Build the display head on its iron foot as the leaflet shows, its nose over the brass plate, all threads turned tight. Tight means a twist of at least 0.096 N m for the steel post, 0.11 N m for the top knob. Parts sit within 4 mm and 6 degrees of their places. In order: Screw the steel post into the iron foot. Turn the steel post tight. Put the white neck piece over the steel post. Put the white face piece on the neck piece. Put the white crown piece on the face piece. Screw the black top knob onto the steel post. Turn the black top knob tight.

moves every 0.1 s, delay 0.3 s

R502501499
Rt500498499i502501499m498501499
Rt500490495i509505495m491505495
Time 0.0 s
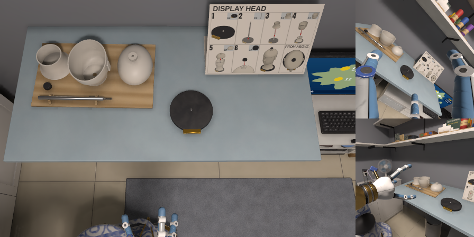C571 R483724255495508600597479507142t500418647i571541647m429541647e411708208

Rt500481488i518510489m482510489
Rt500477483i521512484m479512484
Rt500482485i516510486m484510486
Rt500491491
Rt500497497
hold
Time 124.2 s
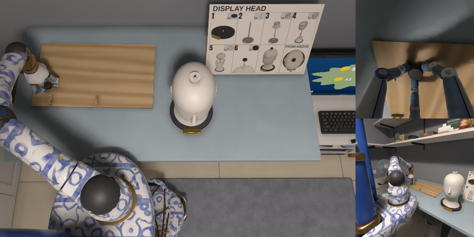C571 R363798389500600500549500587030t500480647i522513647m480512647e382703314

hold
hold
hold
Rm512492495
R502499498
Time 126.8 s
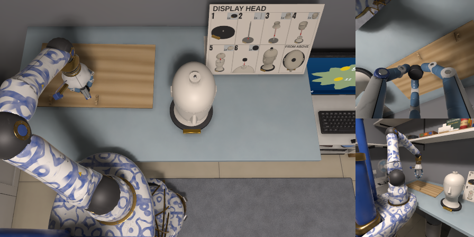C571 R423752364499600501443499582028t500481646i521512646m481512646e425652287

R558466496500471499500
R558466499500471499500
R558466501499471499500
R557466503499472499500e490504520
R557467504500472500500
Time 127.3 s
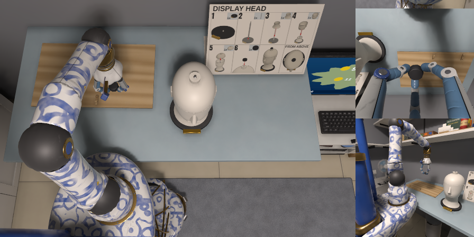C571 R453734360499600501409499541028t500481646i521512646m481512646e444648281

R556469503500473500500
R550473504500476500500
R538479503500482500500
R528486502500488499500e494508522
R515493500500493499500e493506514
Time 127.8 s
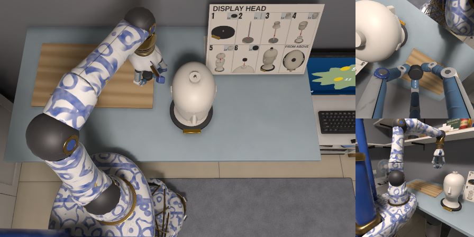C571 R482716362499600500400499491028t500481646i521512646m481512646e443650292

Ri487493494
R502501500
hold
R502501500
hold
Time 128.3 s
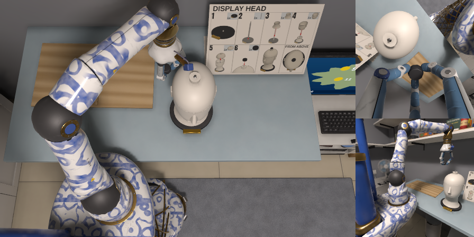C571 R491711362500600500403500475028t500481646i521512646m481511646e443653298

hold
R502501500
hold
R502501500
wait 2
B500496500
B500486500
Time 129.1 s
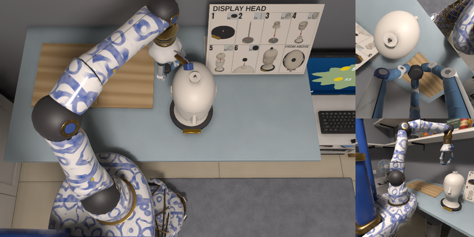C571 R491711363500600500403500476028t500481646i520512646m481511646e443653298

B500473500
B501463500
B500457498
B500460499
B501471500
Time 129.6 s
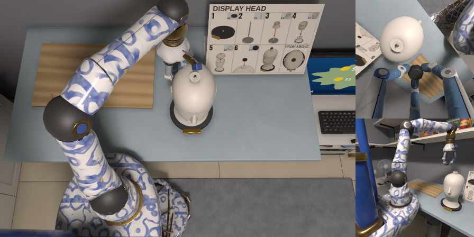C571 R503711361500600500403500476028t500481646i520512646m481511646e452653298

B501485501
hold
hold
hold
hold
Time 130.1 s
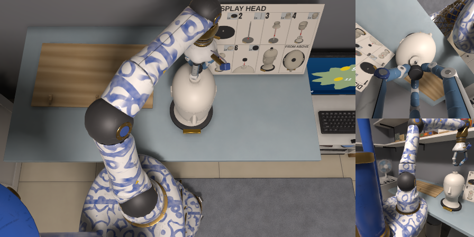C571 R514711363500600500403500476028t500481646i520512646m481511646e464653299

hold
hold
hold
hold
R500510500
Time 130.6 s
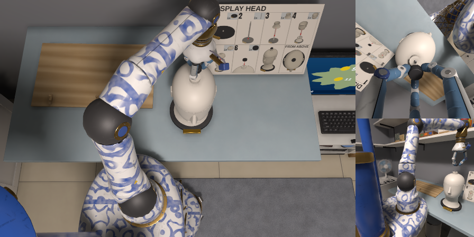C571 R514711363500600500403500476028t500481646i520512646m481511646e464653299

R501519499
R501519499
R501515499
R501511500
R500509500
R500506500
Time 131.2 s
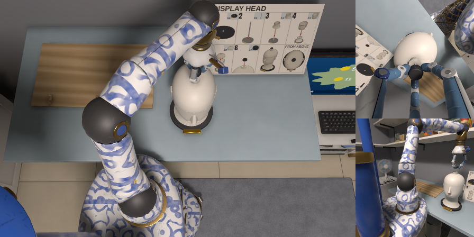C571 R514717362500600500403500476028t500481646i520512646m481511646e463653299

hold
hold
hold
hold
R499501500
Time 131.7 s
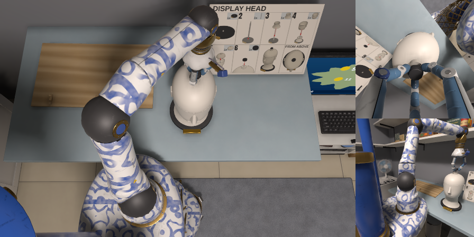C571 R514720363500600500403500476028t500481646i520512646m481511646e463653300

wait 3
R500503500t500512495i484490492m515490492
R500504500500503500500m516489491
R500504500500516500500t500513494
R500502500500531499500
R500501500500543499500e491504507
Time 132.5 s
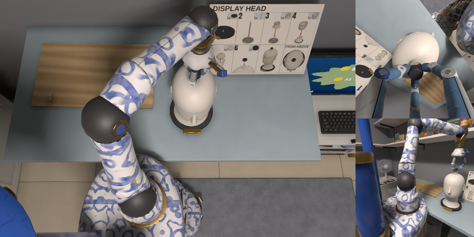C571 R514721363500600500403500476028t500481646i520512646m481511646e463653300

R500501500500551499500
R500501500500554499500
R500501500500555500500
R500501500500555500500
R500501500499554500500
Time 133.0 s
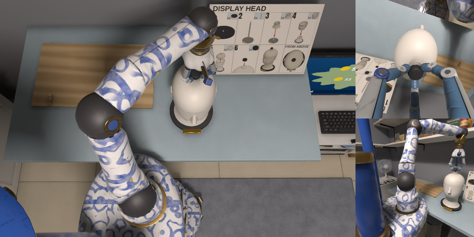C571 R514721363500600500410500545027t500480646i520512646m481511646e457656305

R500501500499554499500
R500501500500555499500
R500501500500555499500
R500501501500554500500
R500501501500554500500e490520521
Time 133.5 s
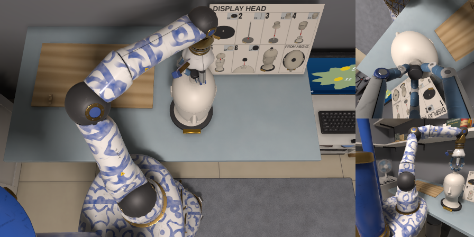C571 R514721362500600499490501600027t500480646i520511646m481511646e448664314

R500501501500555500500
R500501501500555499500
R501501501500554499500m516491492e497512511
R501501501500554500500e500504504
R501502500500555500500e501501501
